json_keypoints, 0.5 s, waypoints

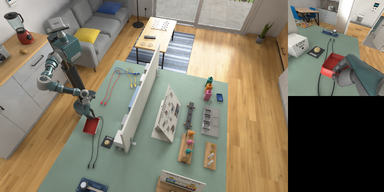R 644 -375 959, 40 11 -91, 25 -97 0, 0, tips 15 40 123, 21 53 126, 5 51 125, -10 43 56, -22 42 51. Base. Camera 1439 -786 2289, -32 51 -80, 85 53 -1
{"arm": {"points": [596.7, -387.7, 1068.8, 641.8, -365.2, 959.5, 646.9, -384.5, 959.4], "thumb": [14.7, 39.7, 123.4], "index": [21.1, 52.9, 126.1], "middle": [5.5, 51.4, 125.1], "ring": [-10.0, 43.1, 56.0], "little": [-22.0, 42.1, 51.1]}, "base": [0.0, 0.0, 0.000]}

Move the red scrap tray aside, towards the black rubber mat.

{"arm": {"points": [575.8, -506.3, 1060.1, 621.1, -484.1, 950.8, 626.2, -503.5, 950.8], "thumb": [16.3, 58.8, 115.9], "index": [19.7, 38.0, 119.9], "middle": [5.5, 42.4, 120.0], "ring": [-10.1, 43.3, 55.8], "little": [-21.7, 42.1, 51.3]}}
